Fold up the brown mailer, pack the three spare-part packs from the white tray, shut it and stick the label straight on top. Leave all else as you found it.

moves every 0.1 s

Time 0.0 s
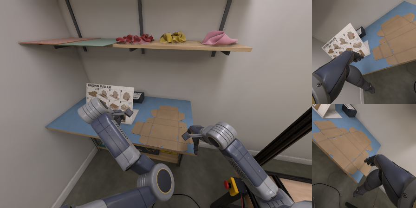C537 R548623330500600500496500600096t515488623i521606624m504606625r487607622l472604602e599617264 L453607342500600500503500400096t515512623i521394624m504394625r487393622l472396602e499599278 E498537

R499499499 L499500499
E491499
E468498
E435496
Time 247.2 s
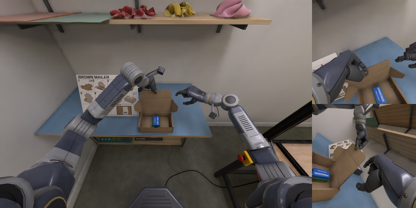C545 R538604364448573544433433532037t515510624i515583625m507543574r490540566l479539560e605608266 L500594369534594507499508400000t515461624i517450625m506456568r491460561l479460555e424591305 E500545

L499499497503500500500
L499500493510500500500m500500497r499500497l500500498
L498502489516500500500
L498503487519500500500m500500497r500499498
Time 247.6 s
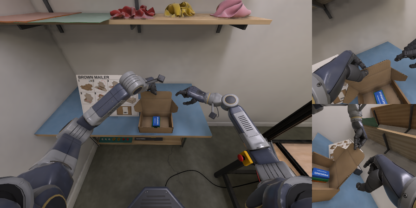C545 R538604364448573544433433532037t515510624i515583625m507543574r490540566l479539560e604608266 L500594366534591523499525403000t516460624i517450625m506456565r490460558l479460552e420594303 E500545

R499499499 L498504488519500500500m500499498l500499499
L498505488518500500500
L498507489518500500500m500499499r499499499l500499499
L498508489519500500500t505464478i510541471l500499499e494528472
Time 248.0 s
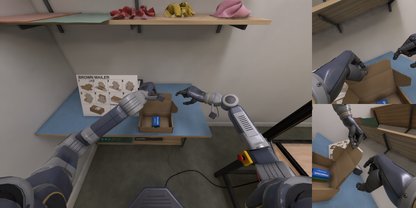C545 R538604364448573544433433532037t515510624i515583625m507543574r490540566l479539560e604608266 L500595362535581548499551414000t516458623i517447626m506455563r490459557l478459551e417605293 E500545

L498509489518500500500e495528469
L498510490518500500500t504466480i510543470r500498499e499529466
L498511491518500500500e502531462
L498513492518499500500e506531457
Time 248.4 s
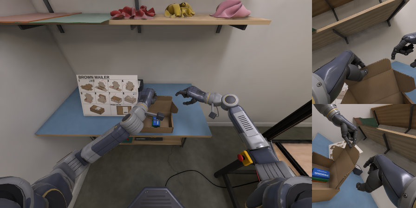C545 R538604365448573544433433532037t515510624i515583625m507543574r490540566l479539560e604608267 L500597359536564568499573432000t516457622i516446626m506455563r490457556l478459551e416617280 E500545

L498514493518499500500e510530453
L498515494518499501500e514528451
L498516495518499501500e517523453
L498518497516499500500t503468481i510544469e515517460
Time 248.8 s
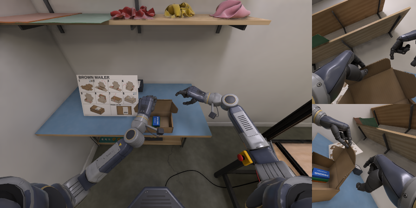C545 R538605365448573544433433532037t515510624i515583625m507543574r490540566l479539560e604608267 L500600356535542583500589455000t516456622i516446626m506455563r490457556l478459551e421629260 E500545

L498520498514500500500e504507478
L498526500515500501500t503469482i510545468e485494502
L498532501517500501500e478487518
L498537504517500500500i510544469e486487525
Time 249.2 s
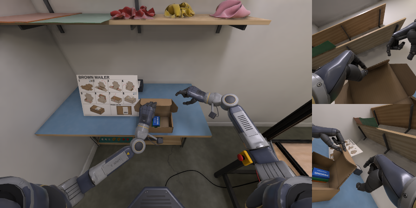C545 R538604365448573544433433532037t515510624i515583625m507543574r490540566l479539560e604608267 L500609355535520591500598478000t515459623i517447626m506455563r490457556l478459551e417628258 E500545

L499538507515500500500t505466480i510543470
L499518504504500501500
L498492500490500502500t507463477i510545471
L498478500483499502500
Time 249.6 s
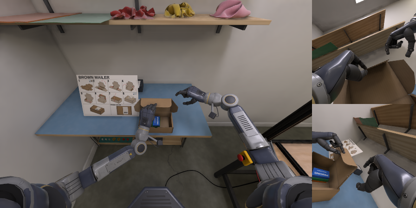C545 R538605365448573544433433532037t515510624i515583625m507543574r490540566l479539560e604608267 L500610355536518592500598481000t514458623i516445626m506455563r490457556l478459551e416626262 E500545

L498476503483499501500e518515473
L498484502489500501500e517512481
L498494500
hold
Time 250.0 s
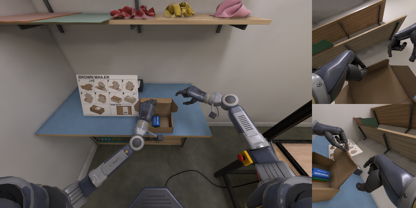C545 R538604364448573544433433532037t515510624i515583625m507543574r490540566l479539560e604608267 L500604356535530589499595468000t514456622i516445626m506455563r490457556l478459551e421630254 E500545

L498501500499500500500t506466479i510545470
hold
hold
L499500500t505471484i509540476
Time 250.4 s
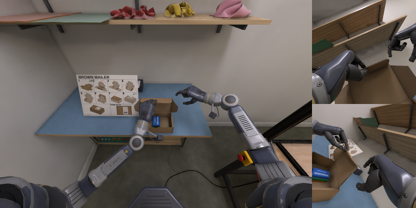C545 R538604364448573544433433532037t515510624i515583625m507543574r490540566l479539560e605608266 L500604356536530588500595468000t514456622i516445626m506455563r490457556l478459551e421630254 E500545

L499500500499500500500t502487494i503518493
L498500500498500500500t500501500i500499500
L498500500t500501500i500497500
L499499500t500502500i500497500
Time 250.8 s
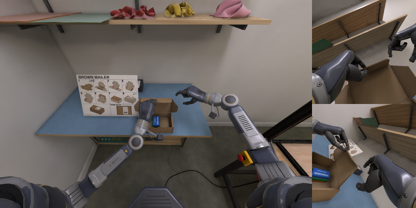C545 R538604364448573544433433532037t515510624i515583625m507543574r490540566l479539560e604608266 L500604356536531588500594466000t514458623i516442626m506455563r490457556l478459551e422631253 E500545

L497497497498500500500t500503500i500497500
L489488485495500500500t500512501i499491499m500501504r500502504l500500502e493498488
L479478473493501501500t500520502i499481498r500501503l500501503e476491487
L468482476491504504500t500526501i499476498m500501508r500502507l501502506e451477496
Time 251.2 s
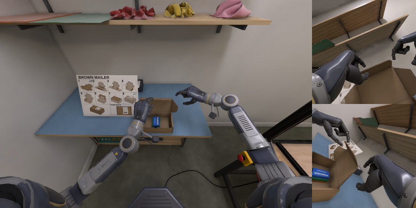C545 R538605364448573544433433532037t515510624i515583625m507543574r490540566l479539560e604608266 L494598349537539585498591459016t514473624i515428625m506456566r490458559l478459553e417629249 E500545

L461493486489508506500t501520501i500483500m500500505r500500504l500501504e433460505
L459500493488511508500i500493500m500500506r500500504l500500503
L460503497488511508500t500505500m500500504r500500502l500500502
L463503501489511508500t500502500r500500502
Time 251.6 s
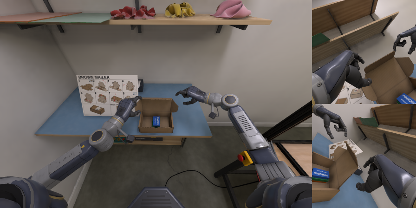C545 R538605364448573544433433532037t515510624i515583625m507543574r490540566l479539560e605608266 L477599346543557570480582446037t515489624i515417625m506456573r490459564l478460558e389607250 E500545

L468503505491513508500l501500502
L475503511495514508500r500501501
L481503515497514508500r500501501l501500501
L486504519499515509500r500501501
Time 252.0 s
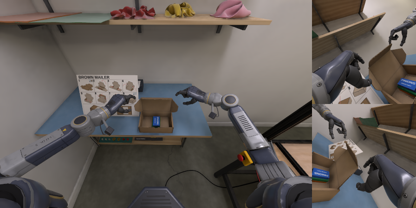C545 R538605364448573544433433532037t515510624i515583625m507543574r490540566l479539560e605608266 L467601351548567556459574447038t515490624i515417625m506456574r490459565l479460559e377584253 E500545

L490504521501515508500
L493504522503515508500
L495504522503516508500
L495504522503516507500
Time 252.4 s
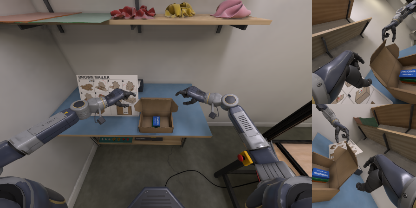C545 R538605364448573544433433532037t515510624i515583625m507543574r490540566l479539560e605608266 L464604361552572546439569462038t515490624i515417625m506456574r490460566l479460559e378579263 E500545

L496504520503514507500
L498503512502509504500
hold
L500499499500500500500
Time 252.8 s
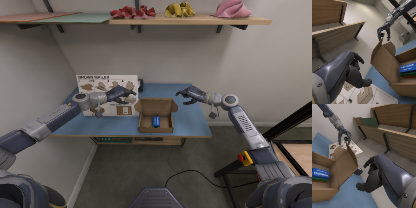C545 R538605364448573544433433532037t515510624i515583625m507543574r490540566l479539560e605608266 L463605365554573542432567471038t515490624i515417625m506456574r490460566l479460559e381578270 E500545

hold
R497500499 L503500499
R483502499501504501500e499502500 L519502501500499499500
R468504498501508501500 L534503503501498499500
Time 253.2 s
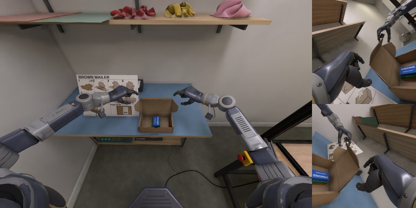C545 R533605364449573546434433534037t515510624i516583625m507543574r490540566l479539560e605608266 L469605366554573543433568470038t515490624i515417625m506456574r490460566l479460559e381578272 E500545

R468503497501506501500 L534503501501499499500
R475502497 L525503498
R481505497501499501500 L518505496501500499500
R485508495502497501500 L515507494502502499500
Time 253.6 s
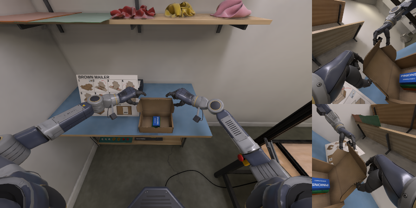C545 R523607364449572548436432535038t514510624i516583625m507543574r490540566l479539560e602610267 L479607366555571544433569471039t514490624i515417625m506456574r490460566l479460559e385581277 E500545

R492509488505494502500 L509509487505507497500
R497509481508489504500 L502509481508511496500
R499510479509486504500m500501500e485518487 L498510479508513496500t502499500e509533487
R499511479508485503500t502501501 L497510480507515496500
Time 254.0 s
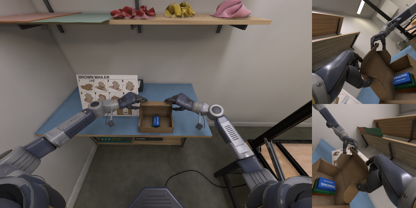C545 R521611357439564547435426516039t514510624i515583625m507543574r490540566l479539560e596618262 L480611358565564541434574489039t514490624i515417625m506456574r490460566l479460559e387593273 E500545

R499512480507484502500 L498512481507516497500
R500513482506483501500i500500501 L499513482507517499500t503499500
R500514483506482500500t503502500 L499514483507517500500
R500515483507483498500t502500500i500498501 L499515484507517502500
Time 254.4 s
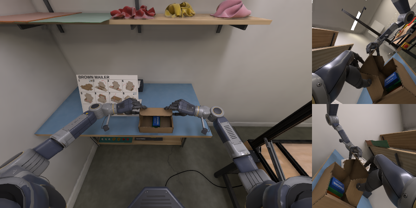C545 R521617349428559536434425493039t514509625i515584626m507544574r490540566l479539560e593620262 L479617350575559530435575514039t515490624i515417625m506456574r490460566l479460559e390598273 E500545

R500516484508484497500t501506500i500491500m500500499r500500499l500500499 L499516485507516503500t503499500
R500516486507485497500m500500497r500500497l500500498e503493511 L500516486507514503500
R500510491504491498500 L500510491504509502500
R500503496502497499500t501507499i501493499m500500497l500500498
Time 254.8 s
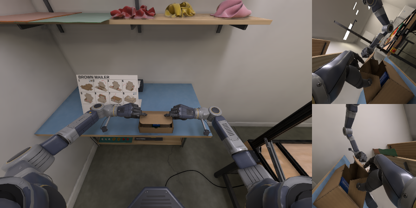C545 R521622344425559530434429476037t514510625i515581626m507544571r490540564l479539558e594618265 L479622345577559522437571531039t516490624i515417625m506456574r490460566l479460559e393598276 E500545

Rr500501498l500501498
R500500499t500507499i501492499m500500498r500501498 Lt500499500
Rt500507499i501492499m500500497r500500497l500501498
Rt500506500m500500497r500500497l500501498
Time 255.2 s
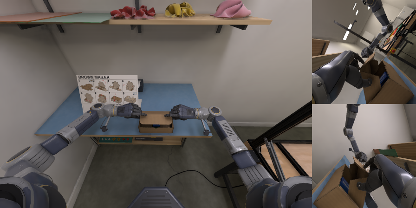C545 R521622344425559529434429475033t514513624i515579625m507544568r490541561l478540555e594618265 L479622346577559522437571530039t516490624i515417625m506456574r490460566l479460559e393598277 E500545

Rt500503500i501494500r500501498 L501500500t499499500
Rt500502500i501496500l501500499 L502500500
Rt500501500i501497500m500500501r500500501l501499501
Rm500500502r500500502
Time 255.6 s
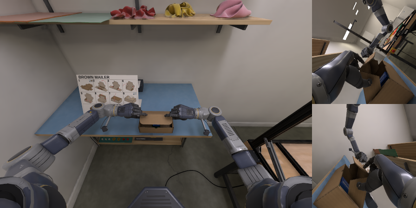C545 R521622344425559530434429475034t515513624i515579625m507544567r491541560l479540555e594618265 L480622346577560522436571530039t516490624i515417625m506456574r490460566l479460559e393598277 E500545

Rt500501500i500498500m500500503l500499502
Rm500500503r499500502 L501500499501500500500t499498500
Rt500500501r499499502l500500502 L496493498501500501500t498498500
Rm500500502 L488480496501499501500
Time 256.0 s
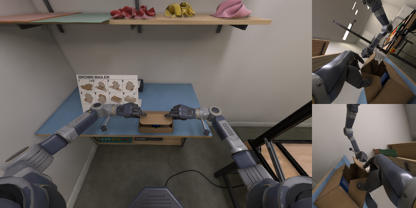C545 R521622344425559529434429475035t515512625i515580626m507544571r490541563l479540557e594618265 L478620345576560523436570531038t515489624i515417625m506456574r490460566l479460559e392597277 E500545

Rr500500502 L481471495501499501500t499499500
L478469497t500501500
Rm500500501l500499501 L483476499
Rt500501499 L492489500t501501500
